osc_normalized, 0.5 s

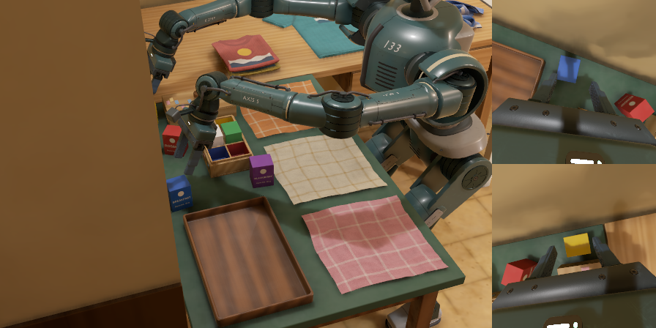R 702 -265 111, 47 0 -88, 2 -100 1, 69. L 670 98 116, 42 6 -91, 14 -99 0, 62. Base. Camera 834 1271 1062, -20 -75 -63, -96 29 -3

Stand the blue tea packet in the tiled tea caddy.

[0.000, 0.000, 0.000, 0.000, 0.000, 0.000, -0.25, 0.120, 0.099, -0.053, 0.000, 0.000, 0.000, -0.13, 0.000, 0.000, 0.000]
